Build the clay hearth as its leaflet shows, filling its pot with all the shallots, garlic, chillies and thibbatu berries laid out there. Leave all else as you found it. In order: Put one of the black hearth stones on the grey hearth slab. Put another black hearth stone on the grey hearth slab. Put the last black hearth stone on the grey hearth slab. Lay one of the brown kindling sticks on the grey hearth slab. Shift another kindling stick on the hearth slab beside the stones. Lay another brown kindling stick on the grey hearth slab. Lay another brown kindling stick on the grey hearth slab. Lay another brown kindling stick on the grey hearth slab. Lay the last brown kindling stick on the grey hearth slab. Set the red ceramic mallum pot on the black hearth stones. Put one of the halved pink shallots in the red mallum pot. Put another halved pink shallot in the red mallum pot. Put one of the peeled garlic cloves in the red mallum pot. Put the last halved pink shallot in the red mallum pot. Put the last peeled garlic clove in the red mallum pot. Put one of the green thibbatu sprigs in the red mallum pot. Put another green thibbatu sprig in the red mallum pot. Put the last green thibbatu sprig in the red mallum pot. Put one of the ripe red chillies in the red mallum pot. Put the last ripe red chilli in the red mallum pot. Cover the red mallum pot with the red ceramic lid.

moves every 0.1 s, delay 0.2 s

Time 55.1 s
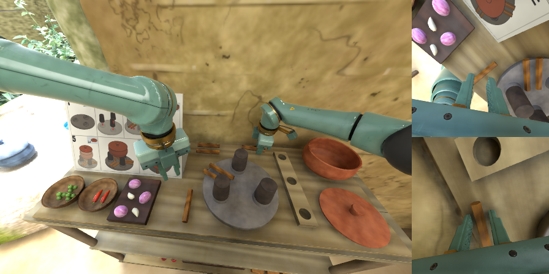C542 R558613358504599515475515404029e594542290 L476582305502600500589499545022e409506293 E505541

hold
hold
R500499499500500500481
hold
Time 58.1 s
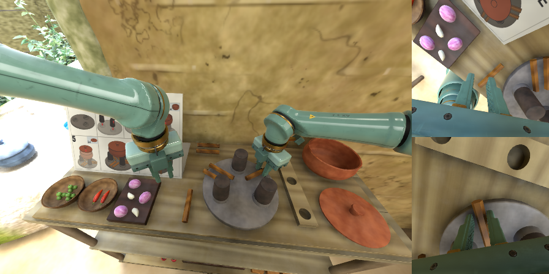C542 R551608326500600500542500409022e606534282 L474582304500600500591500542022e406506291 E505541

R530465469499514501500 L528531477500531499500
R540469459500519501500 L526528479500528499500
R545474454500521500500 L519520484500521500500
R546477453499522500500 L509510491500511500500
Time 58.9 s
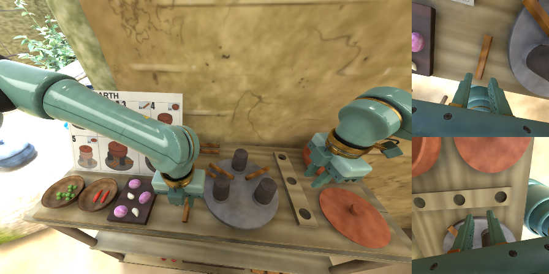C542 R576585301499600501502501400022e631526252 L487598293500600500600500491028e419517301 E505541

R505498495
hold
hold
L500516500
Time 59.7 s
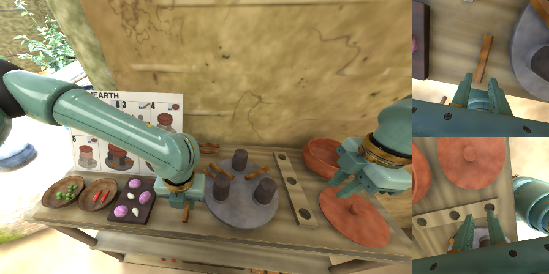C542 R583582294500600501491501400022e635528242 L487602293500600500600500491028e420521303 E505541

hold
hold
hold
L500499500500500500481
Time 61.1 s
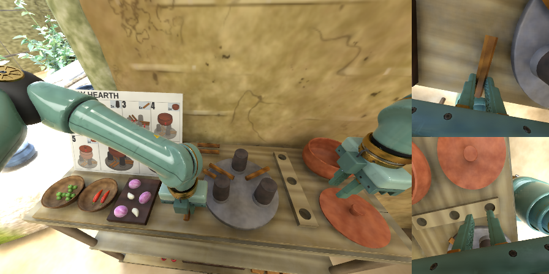C542 R583582294500600500491500400022e635527242 L489607293500600500600500491016e423524304 E505541

L533448494
L542455492
L547470491
L547494491
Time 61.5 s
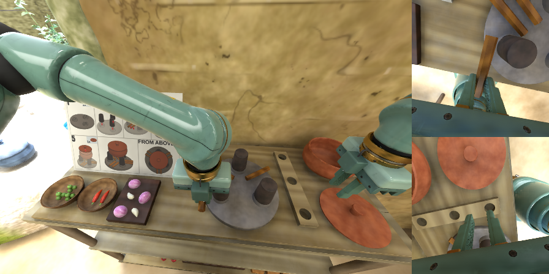C542 R583582294500600500491500400022e635527242 L501585291500600500600501491016e432509301 E505541

L540519492
L527542495
L516553498e522537510
L508551499e515537509
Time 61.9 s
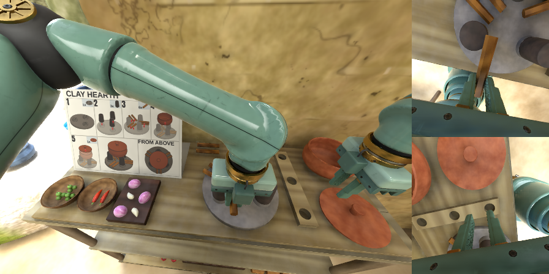C542 R583582294500600500491500400022e634527242 L518584287499600500600501491016e451506300 E505541

L503541499501500499500e509529506
L500527499
L499517499501500499510
L499508500500500500506
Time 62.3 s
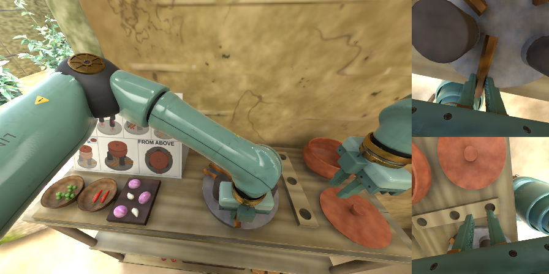C542 R583582294500600500491500400022e635527242 L523605287499600500600501491016e458520303 E505541

hold
hold
hold
hold
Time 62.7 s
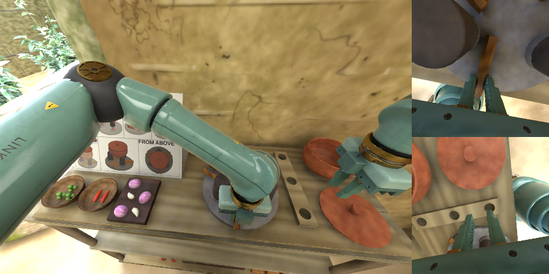C542 R583582294500600501491501400022e635527242 L523607287500600500600500491016e459522303 E505541

hold
L500499499
hold
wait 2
R492500506500500501506 L498489500
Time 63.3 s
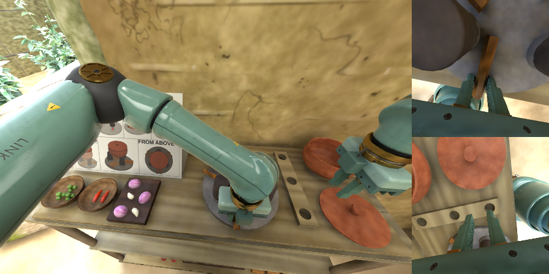C542 R583582294500600500491500400022e635527242 L523608287499600500600501491022e459523303 E505541

R482500514 L494478502
R469499524500500502500 L480471507
R460499532500500503500 L465469512
R453500538500500503500 L452472516
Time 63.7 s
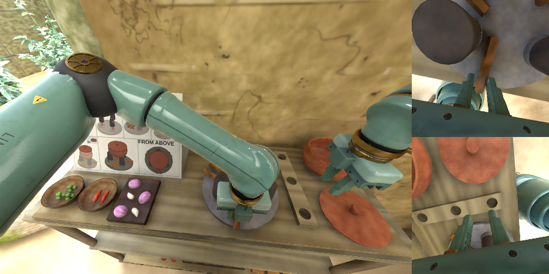C542 R578582298499600500491500400028e633526246 L521602287499600500600501491022e457520303 E505541

R450500539501500503500e466493548 L445477518
R450500540501500504500 L442480519
R450499540501500504500 L441480520
R450499540501500504500 L444481518e437499484
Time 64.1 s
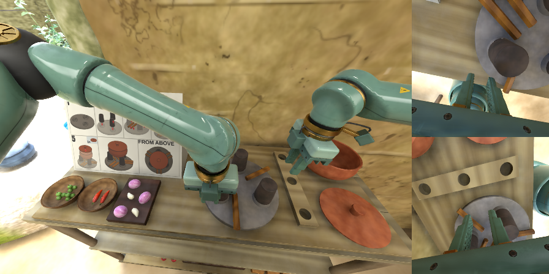C542 R562582311496600500491499400028e621524266 L504593293500600500600500491022e437512302 E505541

R449499541502500504500 L448482517e444500481
R450501541502500504500 L458486513
R451503540 L471490509
R453512539501500503500 L485495505
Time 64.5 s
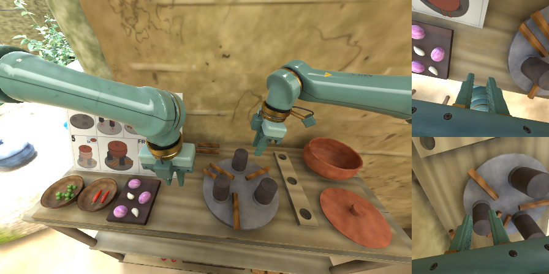C542 R538582330490599500491499400028e603524283 L479584302501600501600500491022e411511296 E505541

R454521538501499504500 L495498502500500500500
R458527535
R462527531502500503500 L500500499
R471522524
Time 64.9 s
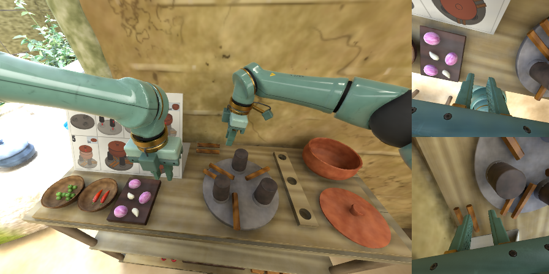C542 R519589346485599499492498400028e581529294 L473582304500600500600500491022e404510292 E505541

R481516516
R491508509502500501500
hold
hold
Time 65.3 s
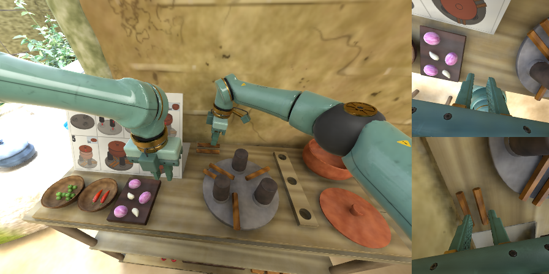C542 R507597354483599500492499400028e562536297 L473582304500600500600500491022e404510292 E505541

hold
R498507499
R497517498
R496526497
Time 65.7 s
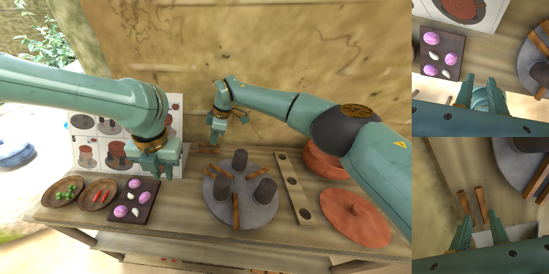C542 R507598355482598501491500400028e561537297 L473582304500600500600500491022e404511292 E505541

R496529497
R497527498
R499520499500501500500
R500511499
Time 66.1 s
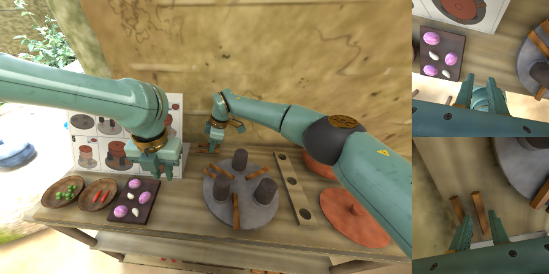C542 R505609354483598501492500400028e560543297 L473582304500600500600500491022e404511292 E505541

hold
R500500500
hold
hold
R500499499500500500481
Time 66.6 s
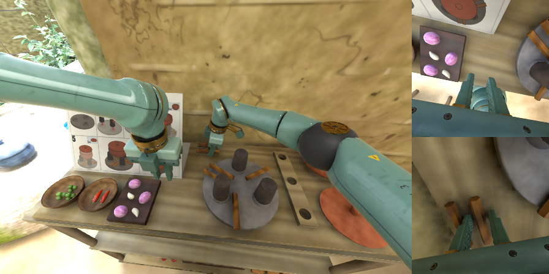C542 R505613354483598501491500400028e559546297 L473582304500600500600500491022e404511292 E505541

hold
hold
hold
hold
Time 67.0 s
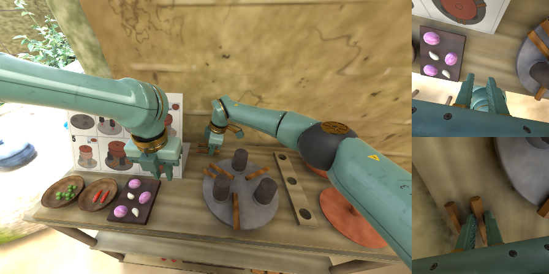C542 R505613354483598501491500400016e559546296 L473582304500600500600500491022e404511292 E505541

hold
R504489497500499500500
R509476492500497500500
R519461485500494500500
R527453477500491500500
R533448472499489500500
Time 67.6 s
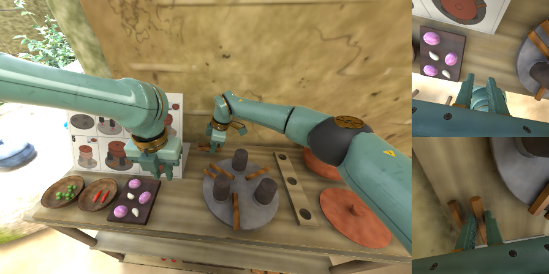C542 R507608353483598501493500400016e563543297 L473582304500600500600500491022e404510292 E505541

R537449469499488500500
R542460465499486500500
R548473460499484500500
R551492458498483499500
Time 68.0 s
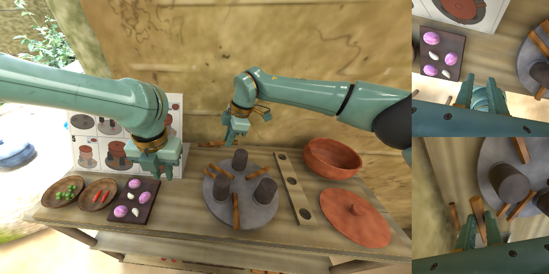C542 R522586341482598500509502400016e583530293 L473582304500600500600500491022e404511292 E505541

R551509458498484499500
R544531464498486499500
R535547471499488500500
R523550480499492500500
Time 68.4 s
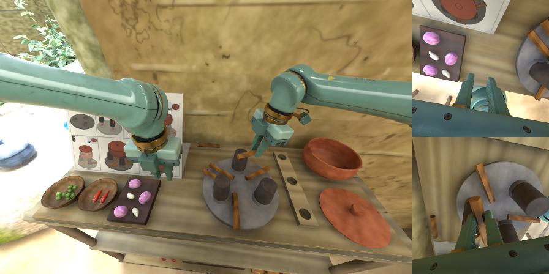C542 R543585325483598496532501405016e605525282 L473582304500600500600500491022e404511292 E505541

R515542488500495499500
R508529493
R503518496500499500510
R501509498500500500506
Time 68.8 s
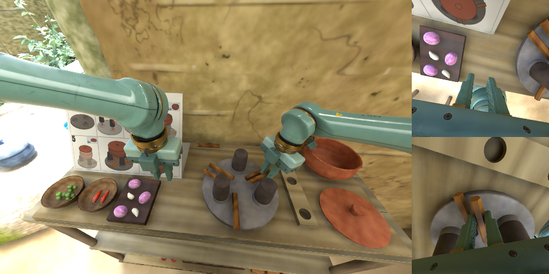C542 R552604317485599493542500409016e614534275 L473582304500600500600500491022e404511292 E505541

hold
hold
hold
hold
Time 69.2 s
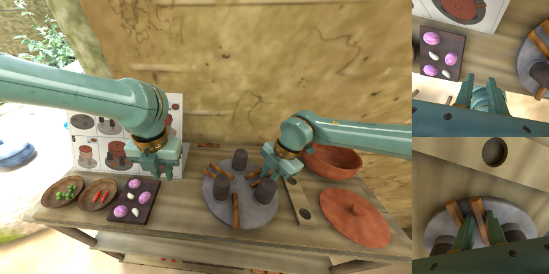C542 R552608317485599493542500409022e615537275 L473582304500600500600500491022e404511292 E505541

hold
R502488500 L505502508500493499506
R506476500500502500507 L511504518500486498500
R522469500499508498500 L519507531500476496500
R539470500499515496500 L526510541501469495500
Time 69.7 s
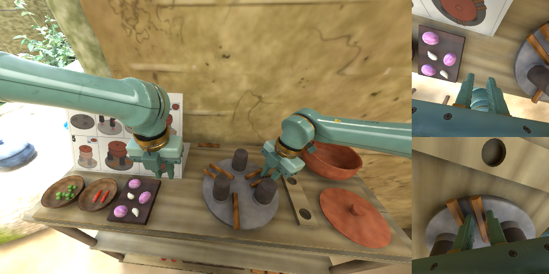C542 R553604317484599493542500409022e615536275 L475583306501600500600499497022e404511293 E505541

R555475500498521495500 L530512548502464494500
R565482499497525494500 L530512550504462494500
R569486498496526493500 L529512550505462494500
R569486498496526493500 L529512552506462494500
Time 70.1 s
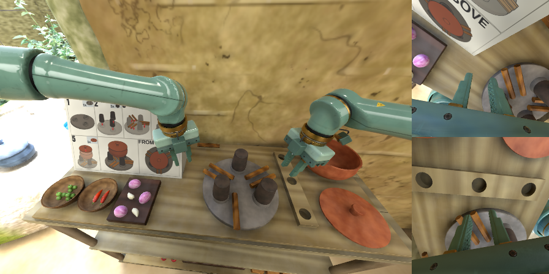C542 R567594317488599495524498403029e622530267 L484587321506600502593493535028e414513298 E505541

R567487498495525494500 L529512552507462495500
R564487499495524495500 L529512552507462495500
R550490499496519496500 L528511550508463496500
R536493498497514497500 L525511548508465497500
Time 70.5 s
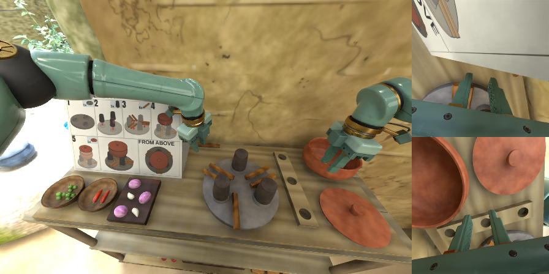C542 R595588317493599492487491401029e629528255 L496592342510599513561484578028e429516303 E505541

R519496498498507498500 L520508538507472498500
R507498499499503498500 L514505527505480499500
R500499500 L507502514503489500500
L502500505
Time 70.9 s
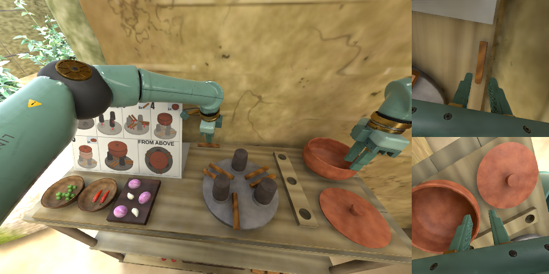C542 R610585316495599489466488407029e631527252 L507597362504597525515475596028e449522305 E505541

hold
hold
L500515499
L500531499
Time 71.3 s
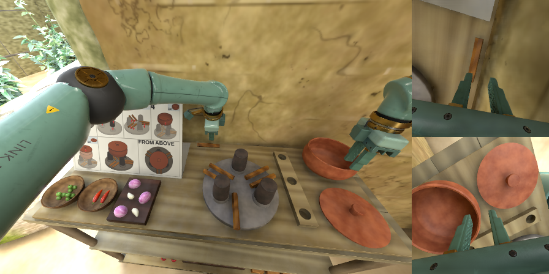C542 R610585316496599489465488407029e631527252 L508597365502596527508473596028e454524305 E505541

L500537499
L499530500501500499500
L500518499
hold
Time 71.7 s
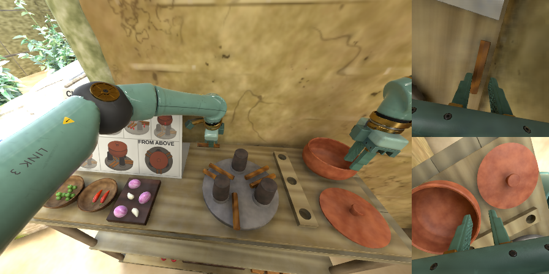C542 R610585316496599489466488407029e631527252 L508609365502596527508473596028e455531305 E505541

L500500499
hold
L500499500500500500481
L500499500
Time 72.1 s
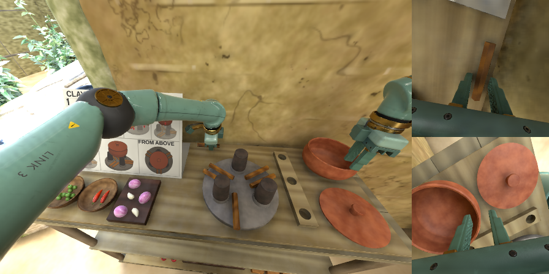C542 R610585316496599489466488407029e631527252 L508612365503596527508472596028e455533306 E505541

L500500499
hold
L500500499500500500494
L500500499500500500504
hold
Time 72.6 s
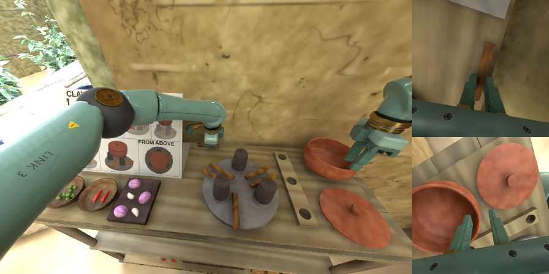C542 R610585316496599489466488407029e631527252 L508612365503596528508472596015e455533306 E505541

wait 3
L501489494499503500500
L504477487499508500500e494478500
L508462476499515500500
L511455465498520501500
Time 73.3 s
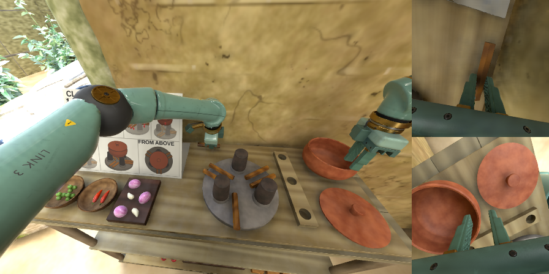C542 R610585316496599489466488407029e631527252 L508609363503596527511473596015e454532305 E505541

L513450458497524501500
L515451454497527501500
L517458448497531501500
L518470443496534502500
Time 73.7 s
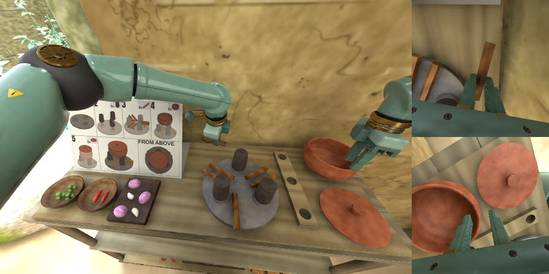C542 R610585316496599489466488407029e631527252 L513591349510597523539475588015e448517304 E505541

L519490438496536503500
L519507436497538503500
L519518435498539503500
L519522434498539503500
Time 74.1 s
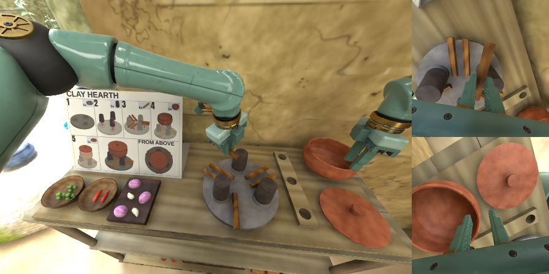C542 R610585316496599489466488407029e631527252 L521582325516598513577479561015e443510302 E505541

L518528437498536503500
L516535444498533503500
L512536458499525502500
L508534471499517501500
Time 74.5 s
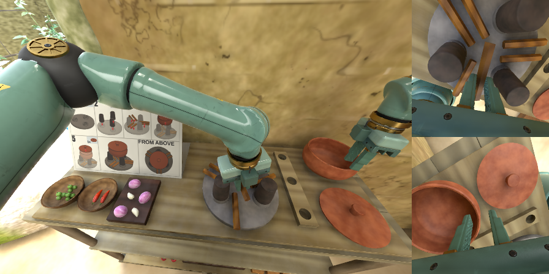C542 R610585316496599489466488407029e631527252 L528593299515599503598484513015e449516303 E505541

L504526484500509500500
L501517492500504500510
L500507497500501500508
L500503498
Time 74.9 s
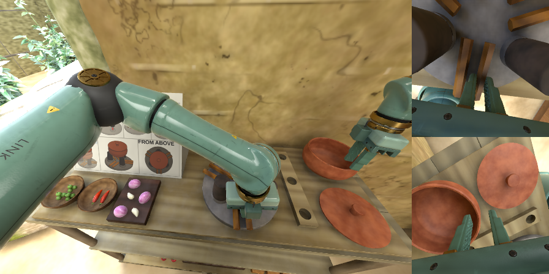C542 R610585316496599489466488407029e631527252 L531605289514599499599486492015e457525304 E505541

hold
hold
hold
R497507500 L498489501
R495516500 L494479501500501500523
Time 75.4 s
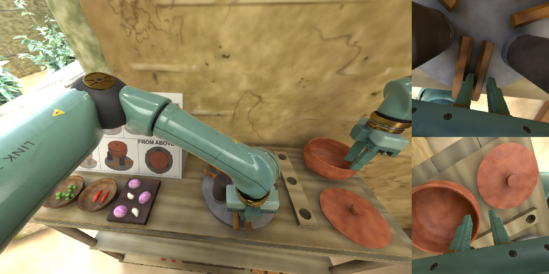C542 R610585316496599489466488407029e631527252 L531607288514599499599486491023e458527304 E505541

R494525500 L481475503500503501500
R495531500 L466478506500506502500
R497528500 L452486510500508502500
R499522500 L442494512500509503500
